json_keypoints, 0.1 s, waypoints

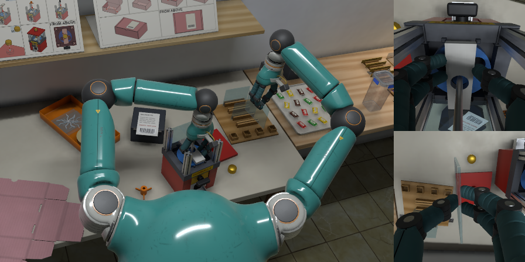R 535 -228 293, -3 6 -100, -52 85 7, 0, tips 0 -8 145, 12 7 146, -12 7 146. L 422 -29 161, 5 0 -100, -49 87 -3, 29, tips 0 24 145, 12 -23 146, -12 -22 146. Base. Camera -631 142 1318, 70 -11 -70, -4 -99 12
{"right": {"points": [538.8, -235.1, 412.7, 539.9, -236.6, 292.3, 529.5, -219.5, 293.7], "thumb": [0.0, -7.6, 145.2], "index": [11.5, 7.3, 146.3], "middle": [-11.5, 6.8, 146.3]}, "left": {"points": [415.7, -28.5, 281.0, 410.2, -7.0, 160.5, 434.1, -50.1, 161.8], "thumb": [0.0, 24.3, 144.9], "index": [11.5, -22.5, 146.3], "middle": [-11.5, -21.8, 146.5]}, "base": [0.0, 0.0, 0.000]}

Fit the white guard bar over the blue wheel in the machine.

{"right": {"points": [538.7, -234.3, 412.3, 539.5, -236.2, 291.9, 529.3, -219.0, 293.2], "thumb": [0.0, 7.4, 138.1], "index": [11.5, -4.1, 140.9], "middle": [-11.5, -7.0, 139.5]}, "left": {"points": [415.7, -28.6, 276.2, 413.7, -13.3, 155.9, 430.6, -43.9, 156.8], "thumb": [0.0, 8.7, 139.4], "index": [11.5, -9.8, 142.7], "middle": [-11.5, -9.4, 142.7]}, "base": [-0.1, -0.1, 0.000]}
